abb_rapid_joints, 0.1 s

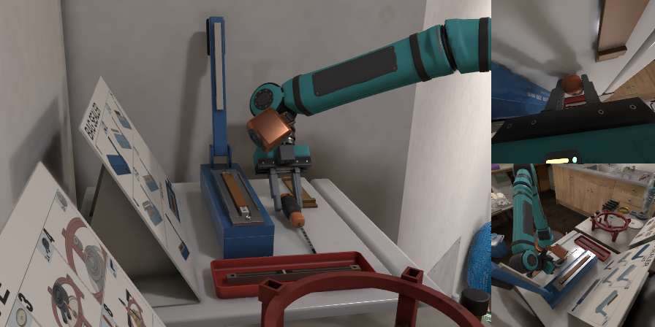R joints 46 9 104 31 93 -133, 545 -336 23, 10 63 -77, -99 15 0, 32. Camera 975 570 429, -33 -89 -31, -94 34 2
MoveAbsJ [45.9,9.2,103.8,30.8,93.2,-132.8], vmax, fine, tool0;
g_MoveTo 31.9;

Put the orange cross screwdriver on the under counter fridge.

MoveAbsJ [46.0,9.4,104.0,30.7,92.9,-133.1], vmax, fine, tool0;
g_MoveTo 28.6;
